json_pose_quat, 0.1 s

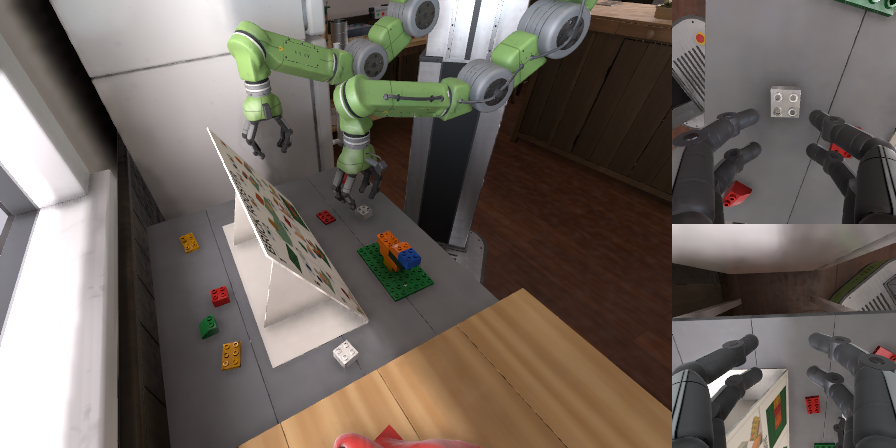R 365 -434 130, 0 0 -100, -76 65 0, 46, tips 18 -31 147, 18 31 147, -18 31 147, -18 -30 146. L 391 -176 48, 0 0 -100, 88 -48 0, 46, tips 19 31 147, 18 -31 147, -18 -30 146, -18 31 146. Base. Camera 1030 62 559, -68 -32 -66, -39 92 -5
{"right": {"position": [0.365, -0.434, 0.130], "rotation": [0.001, 0.416, -0.909, 0.000], "gripper": 0.046, "thumb": [0.018, -0.031, 0.147], "index": [0.018, 0.031, 0.147], "middle": [-0.018, 0.031, 0.147], "ring": [-0.018, -0.030, 0.146]}, "left": {"position": [0.391, -0.176, 0.048], "rotation": [0.002, -0.861, -0.508, 0.001], "gripper": 0.046, "thumb": [0.019, 0.031, 0.147], "index": [0.018, -0.031, 0.147], "middle": [-0.018, -0.030, 0.146], "ring": [-0.018, 0.031, 0.146]}, "base": [0.000, 0.000, 0.000]}

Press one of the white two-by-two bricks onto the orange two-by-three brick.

{"right": {"index": [0.018, 0.032, 0.147], "middle": [-0.018, 0.030, 0.147]}, "left": {"position": [0.390, -0.175, 0.030], "rotation": [0.000, -0.861, -0.509, 0.003], "gripper": 0.042, "thumb": [0.019, 0.028, 0.147], "index": [0.018, -0.028, 0.147], "middle": [-0.018, -0.028, 0.146], "ring": [-0.018, 0.029, 0.146]}}
